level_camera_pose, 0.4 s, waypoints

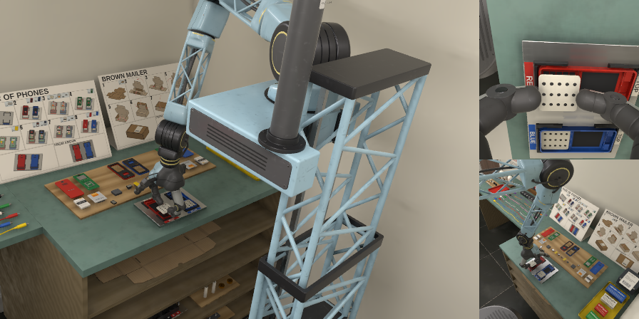R -115 983 1380, -2 100 4, -69 -4 72, 34, tips 0 -30 158, 30 118 163, 0 27 160, -30 117 163. Camera 1022, 7 49 87, 99 -13 0
R471746595498600504431496572034t500500500i500500500m500500500r500500500

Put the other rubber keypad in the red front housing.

R471748595498600504431496572032t500501499m500499500
